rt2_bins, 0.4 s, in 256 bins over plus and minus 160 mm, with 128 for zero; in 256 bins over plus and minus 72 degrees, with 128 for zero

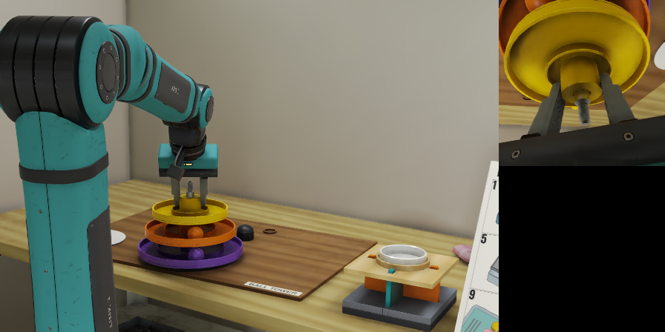R 472 400 126, 26 37 -89, -81 59 0, 40. Camera -343 -861 507, 59 78 -21, 80 -61 1

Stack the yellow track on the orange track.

0 128 128 128 128 128 128 120
